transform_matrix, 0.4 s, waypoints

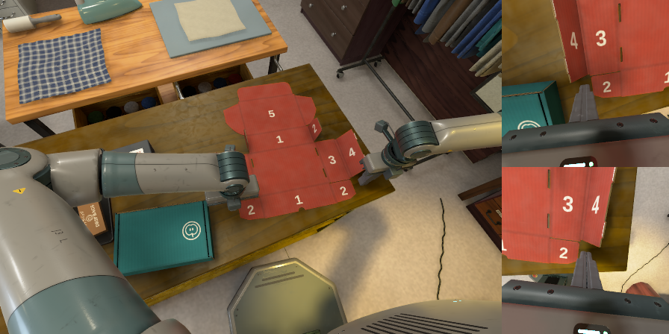R 425 -244 45, 1 0 -100, -1 -100 0, 0. L 426 182 44, 1 -1 -100, -1 -100 1, 0. Base. Camera 214 212 781, 40 -14 -91, -21 -98 5
right matrix: 1.000 -0.008 0.010 0.425 -0.008 -1.000 0.001 -0.244 0.010 -0.001 -1.000 0.045; gripper: 0.000
left matrix: 1.000 -0.006 0.008 0.426 -0.006 -1.000 -0.008 0.182 0.008 0.008 -1.000 0.044; gripper: 0.000
base: 0.000 0.000 0.000

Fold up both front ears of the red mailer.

right matrix: 1.000 -0.013 0.002 0.424 -0.013 -1.000 -0.001 -0.243 0.002 0.001 -1.000 0.041; gripper: 0.005
left matrix: 1.000 -0.005 0.004 0.426 -0.005 -1.000 -0.004 0.180 0.004 0.004 -1.000 0.040
base: -0.001 0.000 0.000
